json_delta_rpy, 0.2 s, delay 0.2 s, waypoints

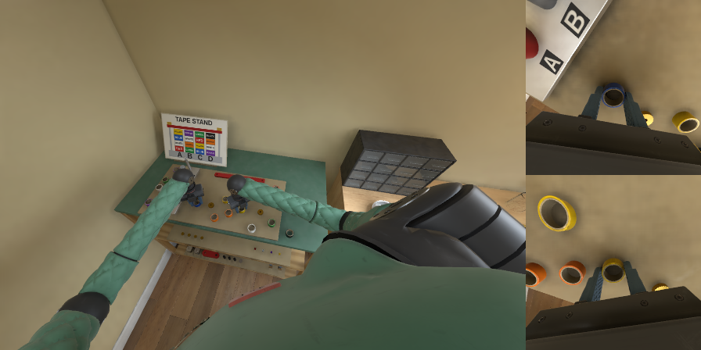R 577 -170 848, 0 0 -100, 0 -100 0, 37. L 728 22 848, 0 0 -100, -20 -98 0, 37. Base. Camera 130 -40 1659, 56 -32 -76, -50 -87 0

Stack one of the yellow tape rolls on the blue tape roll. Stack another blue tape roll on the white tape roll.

{"right": {"position": {"x": 5.0, "y": 3.6, "z": 17.4}, "rotation": {"roll": 0.1, "pitch": 0.1, "yaw": 0.6}, "grip": 0.27}, "left": {"position": {"x": -0.6, "y": 5.7, "z": 18.5}, "rotation": {"roll": -0.2, "pitch": -0.2, "yaw": -0.6}, "grip": 0.27}, "base": {"forward": -0.1, "left": -0.4, "turn_left": 0.0}}
